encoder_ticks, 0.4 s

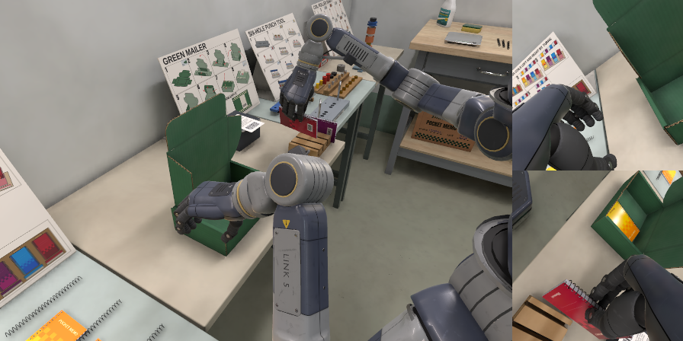R joints 43 84 -56 63 84 -104 -74, 559 -310 958, 13 -31 -94, 2 95 -31, 1, tips 15 38 124, 21 54 126, 4 54 125, -13 53 121, -28 50 109. L joints 36 53 -48 121 21 -105 36, 501 189 964, 24 2 -97, -97 -8 -24, 47, tips 15 -16 124, 21 -77 125, 4 -77 125, -12 -78 121, -27 -80 110. Torso joints 475. Base. Camera 211 514 1402, 42 -69 -59, -86 -52 0
2541,3003,1407,2761,3009,860,1204,1,15,38,124,21,54,126,4,54,125,-13,53,121,-28,50,109,2462,2647,1506,3422,2288,852,2458,47,15,-16,124,21,-77,125,4,-77,125,-12,-78,121,-27,-80,110,475,0,0,2048

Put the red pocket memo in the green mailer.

2405,3033,1366,2782,2979,887,1351,0,17,53,119,20,41,121,4,50,123,-12,51,121,-28,50,109,2462,2648,1507,3423,2289,851,2458,47,15,-16,124,21,-77,125,4,-77,125,-12,-78,121,-27,-80,110,474,0,0,2048
